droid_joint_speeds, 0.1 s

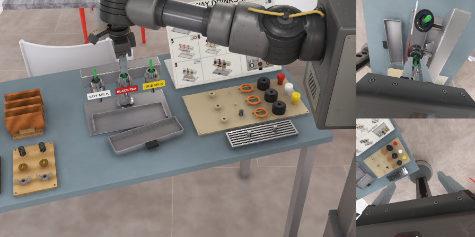R joints 145 -7 -133 103 -30 43 -158, 457 -7 447, 0 0 -100, 0 -100 0, 110. L joints 107 74 -126 75 -72 10 16, 421 667 215, 0 0 -100, 97 26 0, 16. Torso joints 868. Base. Camera -840 465 1131, 74 2 -67, 0 -100 -3

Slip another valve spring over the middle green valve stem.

[0.00, 0.00, 0.00, 0.00, 0.00, 0.00, 0.00, 0.00, -0.16, -0.02, 0.00, -0.03, 0.15, 0.01, 0.02, 0.91, 0.000, 0.000, 0.000, 0.00]
